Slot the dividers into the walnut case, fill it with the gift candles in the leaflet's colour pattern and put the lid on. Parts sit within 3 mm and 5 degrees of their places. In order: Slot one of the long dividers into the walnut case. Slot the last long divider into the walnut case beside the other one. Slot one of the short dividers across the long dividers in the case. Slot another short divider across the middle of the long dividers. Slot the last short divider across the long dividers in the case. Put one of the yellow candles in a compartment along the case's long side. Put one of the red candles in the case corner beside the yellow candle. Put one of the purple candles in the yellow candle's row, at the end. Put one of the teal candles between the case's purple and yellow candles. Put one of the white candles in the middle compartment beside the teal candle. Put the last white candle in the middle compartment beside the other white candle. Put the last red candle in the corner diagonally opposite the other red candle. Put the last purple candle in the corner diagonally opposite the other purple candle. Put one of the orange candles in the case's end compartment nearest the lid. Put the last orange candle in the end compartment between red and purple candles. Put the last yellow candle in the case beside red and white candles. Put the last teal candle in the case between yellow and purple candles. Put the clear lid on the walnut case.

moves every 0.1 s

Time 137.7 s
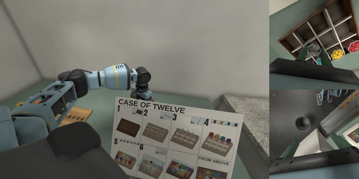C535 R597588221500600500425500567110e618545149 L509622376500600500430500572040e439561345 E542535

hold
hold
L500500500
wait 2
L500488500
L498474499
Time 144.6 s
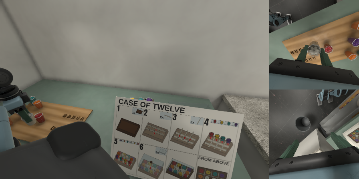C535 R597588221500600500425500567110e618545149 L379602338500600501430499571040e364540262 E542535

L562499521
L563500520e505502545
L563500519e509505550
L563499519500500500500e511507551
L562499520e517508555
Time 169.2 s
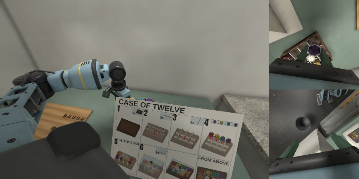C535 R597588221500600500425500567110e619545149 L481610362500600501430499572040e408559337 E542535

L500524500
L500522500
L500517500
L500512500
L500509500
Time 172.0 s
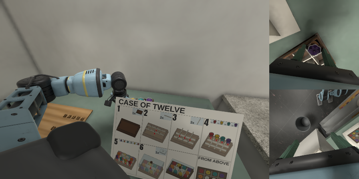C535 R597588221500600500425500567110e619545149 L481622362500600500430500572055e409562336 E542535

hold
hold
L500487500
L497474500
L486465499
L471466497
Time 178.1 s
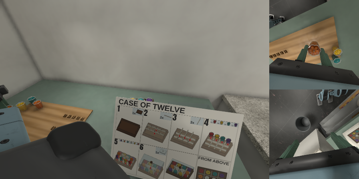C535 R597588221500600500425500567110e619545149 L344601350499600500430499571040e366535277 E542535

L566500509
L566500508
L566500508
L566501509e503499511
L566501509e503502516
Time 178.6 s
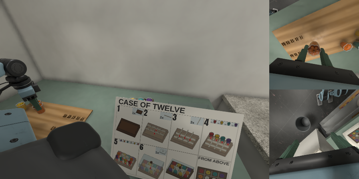C535 R597588221500600500425500567110e618545149 L379601355499600501430499571040e367530279 E542535

L565500509501500499500e504503520
L565500509
L565500508
L564500508
L564500509500501500500
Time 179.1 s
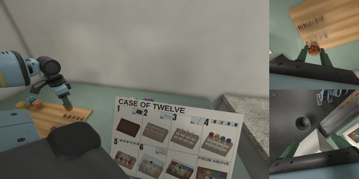C535 R597588221500600500425500567110e618545149 L414602360500600502430499571040e371532294 E542535

L565500509
L564500509
L564499509
L564499509
L564500509501500500500
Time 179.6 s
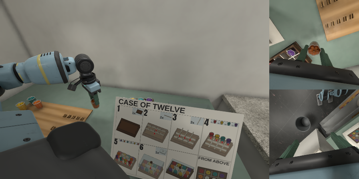C535 R597588221500600500425500567110e618545149 L446601364500600502430499571040e384545318 E542535

L564500509
L564499510e549529539
L565499509
L565499509
L564500509501500500500
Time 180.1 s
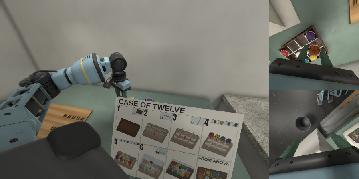C535 R597588221500600500425500567110e618545149 L485602370500600502430498571040e412560338 E542535

L564499509
L564500509501501500500e562506515
L563500509
L556500508
L546501507501500500500
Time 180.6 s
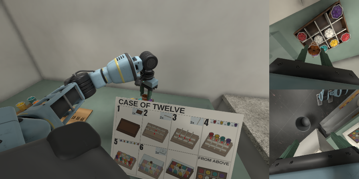C535 R597588221500600500425500567110e618545149 L515602374499600502430498572040e445564345 E542535

L529504505
L515507503501500499500
L504509502
L501509501
L500506501
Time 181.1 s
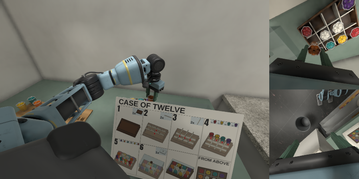C535 R597588221500600500425500567110e619545149 L524606376500600503430498572040e454565345 E542535

L500503500
hold
hold
hold
hold
L499509500499500500500
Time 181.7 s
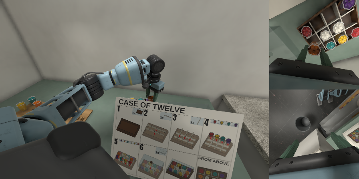C535 R597588221500600500425500567110e618545149 L524606376500600503430498572040e454565345 E542535

L499519500497499500500
L499525500
L501525500499500500500
L500523499
L500518500
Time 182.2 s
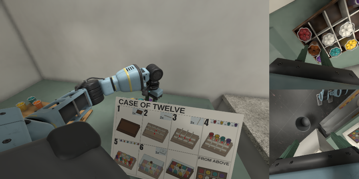C535 R597588221500600500425500567110e618545149 L523619375500600500430500571040e454571344 E542535

L500513500
L500509500
L500506500
L500503500
hold
hold
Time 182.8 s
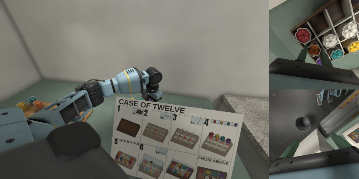C535 R597588221500600500425500567110e619546149 L523622376500600501430500571040e454573343 E542535

L500502500500500500515
L499501500
hold
hold
hold
hold
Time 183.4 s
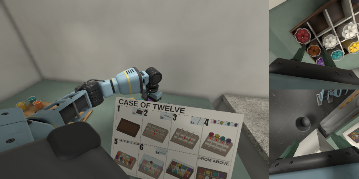C535 R597588221500600500425500567110e618545149 L523622376500600501430500571055e453573343 E542535

hold
hold
L500490500e499492503
L500479500
L500469500
L500465499
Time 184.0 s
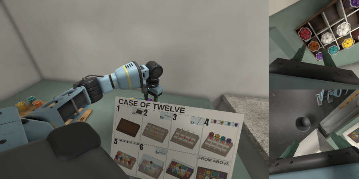C535 R597588221500600500425500567110e618545149 L523614375500600501430500571055e453568344 E542535

L500470500
L500479500
L500490500
L500497500
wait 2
R500497500 L501496500
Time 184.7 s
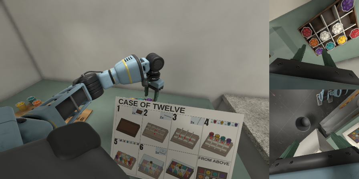C535 R597588221500600500425500567110e618545149 L523604375500600500430500571055e454564345 E542535

R500489500501500500500e499501501 L501486500501500499500e504498495
R500479500501500499500e498497502 L501474501502500499500e506493490
R500473500501500499500e497492502 L500468501502500499500e508486488
R499474500e496492503 L500473500e510486487
R499477500e495492503 L500477500e510485486
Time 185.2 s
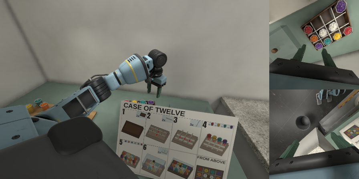C535 R601586226501600502425500567110e622553155 L528601381502600503430499571055e462569346 E542535

R500483500e494493502 L500485500e510485484
R500493501499500501500e492495501 L500497500499500501500e510488481
R500502501498500502500e495503502 L500507500499500501500e509498486
Re499506502 L500508499499500501500e505504494
R500503500 L499506499
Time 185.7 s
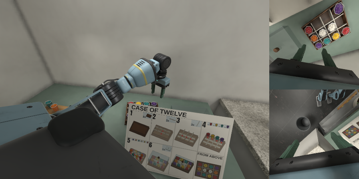C535 R608592234499600499426500567110e626561163 L534609388500600500430500571055e473575346 E542535

hold
hold
B499501500
B495505497
B489511492
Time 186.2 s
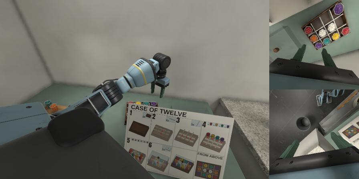C535 R607592233499600500426500567110e625561163 L533608387500600501430500571055e472574346 E542535

B482518487
B476524483
B472529479
B469532477
L500500501 B467535475
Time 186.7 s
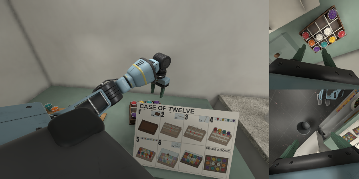C535 R608591233500600500426500567110e625561163 L534608387500600501430500571055e472574346 E542535

B467535475
B468534476
B470531478
B474526481
B479521485
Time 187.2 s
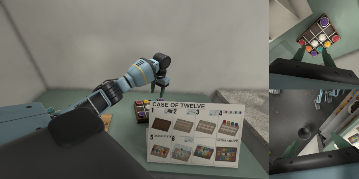C535 R608591233500600500426500567110e624561162 L534608387500600501430500571055e472574346 E542535

B485515489
B492508493
hold
hold
hold
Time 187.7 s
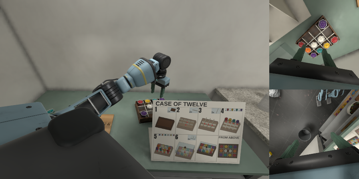C535 R608591233500600500426500567110e626561163 L534608387500600501430500571055e473574346 E542535

hold
hold
hold
hold
hold
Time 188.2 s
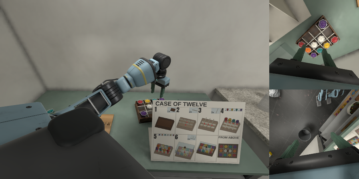C535 R608591233500600500426500567110e625561163 L534608387500600501430500571055e472574346 E542535

L487501499e483500504
L471503497500499500500e463499508
L453506496500498500500e443496509
L442508495499498500500e434497505
L435508494499498500500e432500499
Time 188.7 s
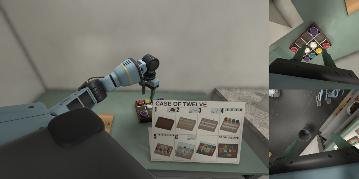C535 R608591233500600500426500567110e626561163 L520609386500600502429499570055e451573349 E542535

L434508493499498500500
L434507493499498500500
L433508494499498500500
L433508494499498500500
L434507494499497500500
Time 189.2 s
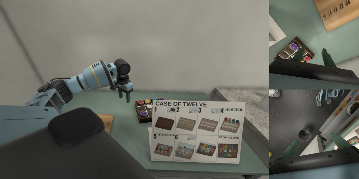C535 R608591233500600500426500567110e626561163 L480614383500600501426500567055e416570341 E542535

L434507494499497500500
L435507493499498500500
L435507494499498500500
L434507494499498500500
L434508494500497500500
